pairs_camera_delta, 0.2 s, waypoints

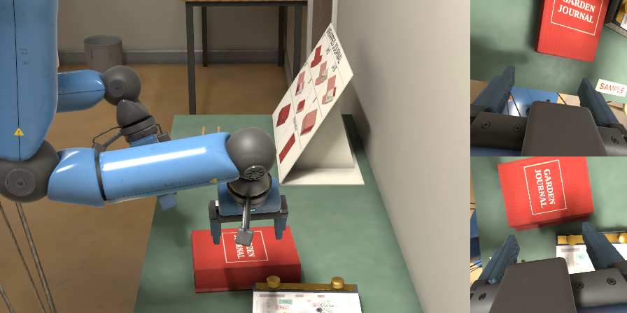R 20 126 1287, -1 59 81, 100 -7 6, 94. L -126 75 1437, 37 91 18, 8 16 -98, 94. Base. Camera 792, -1 -91 -42

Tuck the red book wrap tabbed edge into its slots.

done
